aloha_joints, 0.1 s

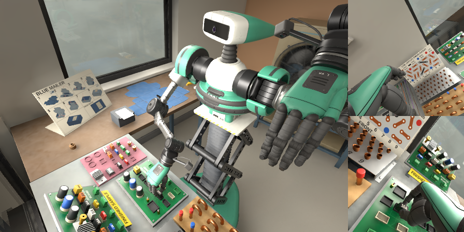R joints 43 14 -66 95 8 -83 67, 478 42 39, 1 1 -100, 100 -2 1, 3, tips 15 33 124, 16 59 126, 7 44 69, -9 41 61, -21 40 55. L joints 116 70 -61 92 85 -105 21, 439 388 539, 0 0 -100, -100 0 0, 96, tips 15 12 123, 21 -106 124, 4 -106 125, -13 -107 122, -28 -104 102. Torso joints 308. Base. Camera 775 449 783, -56 -60 -57, -73 69 0
[2.017, 1.216, -1.057, 1.608, 1.487, -1.839, 0.359, 1.00, 0.015, 0.012, 0.123, 0.021, -0.106, 0.124, 0.004, -0.106, 0.125, -0.013, -0.107, 0.122, -0.028, -0.104, 0.102, 0.755, 0.248, -1.158, 1.662, 0.134, -1.450, 1.172, 0.03, 0.015, 0.033, 0.124, 0.016, 0.059, 0.126, 0.007, 0.044, 0.069, -0.009, 0.041, 0.061, -0.021, 0.040, 0.055, 0.308, 0.000, 0.000, 0.000]

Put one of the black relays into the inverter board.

[2.017, 1.216, -1.057, 1.608, 1.487, -1.839, 0.359, 1.00, 0.015, 0.012, 0.123, 0.021, -0.106, 0.124, 0.004, -0.106, 0.125, -0.013, -0.107, 0.122, -0.028, -0.104, 0.102, 0.754, 0.248, -1.159, 1.659, 0.133, -1.447, 1.172, 0.00, 0.016, 0.038, 0.123, 0.017, 0.055, 0.124, 0.007, 0.044, 0.069, -0.010, 0.041, 0.061, -0.021, 0.040, 0.055, 0.308, 0.000, 0.000, 0.000]
